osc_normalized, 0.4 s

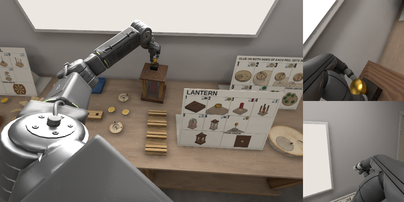R 509 -215 745, 37 69 -62, 92 -19 33, 81, tips 13 -10 103, 18 89 104, 3 89 105, -11 90 102, -24 88 86. L 619 432 268, -2 3 -100, -100 -8 2, 19, tips 15 -17 105, 13 -59 106, 5 -38 58, -8 -35 52, -18 -33 47. Base. Head 39 51. Camera 114 48 706, 49 39 -78, 62 -78 0

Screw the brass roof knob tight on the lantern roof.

[0.000, 0.000, 0.000, 0.000, 0.000, 0.000, -1.00, 0.000, 0.000, 0.000, 0.000, 0.000, 0.000, 0.000, 0.000, 0.000, 0.000, 0.000, 0.000, 0.000, 0.000, 0.000, 0.000, 0.000, 0.000, 0.000, 0.000, 0.000, 0.99, -0.016, -0.064, -0.011, 0.019, 0.069, -0.012, 0.000, 0.000, 0.000, 0.000, 0.000, 0.000, 0.000, 0.000, 0.000, 0.000, 0.000, 0.000, 0.000, 0.000]
